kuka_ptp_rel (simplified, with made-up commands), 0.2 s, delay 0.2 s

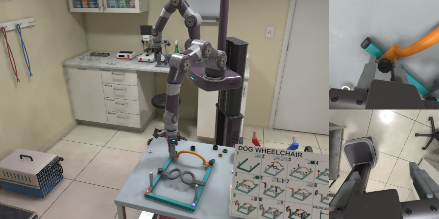R joints 42 3 27 117 0 33 -42, 280 -386 334, 0 0 -100, 0 -100 0, 94. L joints 32 59 32 81 1 8 142, 368 382 43, -1 -1 -100, 7 100 -1, 31. Torso joints 915. Base. Camera 653 1548 898, -19 -88 -44, -97 22 -2

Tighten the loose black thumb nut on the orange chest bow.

L: GRIP(0.2)
